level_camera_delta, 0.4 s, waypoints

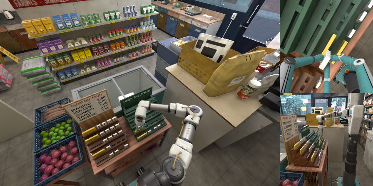R -11 1009 442, -5 100 7, 51 9 -86, 10, tips 0 -13 200, 8 7 201, -9 7 201. Base. Camera 1185, 0 76 65, 100 0 0

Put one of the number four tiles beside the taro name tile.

R580530555504500502490t500517494i489487494m509489495 B500500500
